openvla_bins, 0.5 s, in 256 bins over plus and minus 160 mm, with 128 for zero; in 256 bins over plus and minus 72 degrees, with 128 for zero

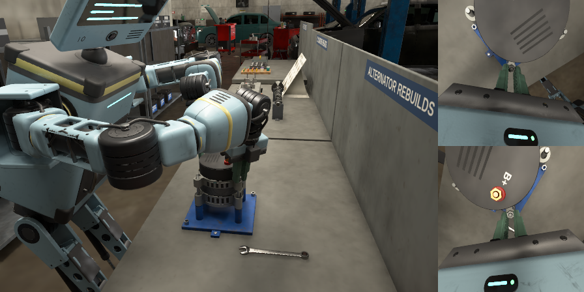R 55 81 845, -9 84 54, 85 -22 48, 13. L -44 30 974, 14 97 21, -85 22 -49, 12. Base. Camera 1397, -2 -92 -38

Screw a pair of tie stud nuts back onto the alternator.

126 128 127 129 183 151 0 130 128 129 129 184 151 0 128 128 128
